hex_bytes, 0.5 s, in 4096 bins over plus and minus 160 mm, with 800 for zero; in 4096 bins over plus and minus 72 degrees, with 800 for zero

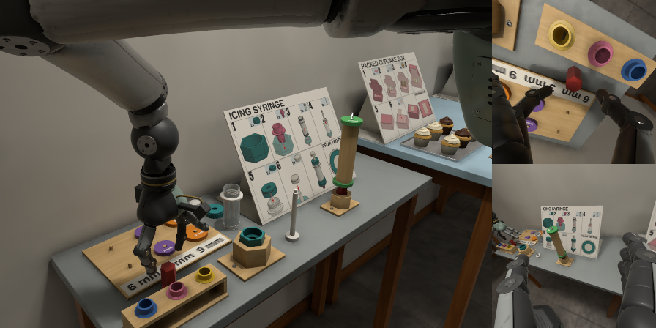R 574 174 923, -89 30 35, 39 10 91, 126, tips 0 -75 145, 23 74 147, 0 74 147, -23 74 147. L -143 457 594, 0 100 0, -47 0 -88, 61, tips 0 41 145, 23 -101 131, 0 -39 147, -23 -102 129. Base. Camera 545, 1 41 91, 100 -2 0

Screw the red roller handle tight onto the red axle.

8008008008008008000008008008008008008008008008008008008008208008547F57F77D68DE8007CE7FF800800800800838800800800800800800800
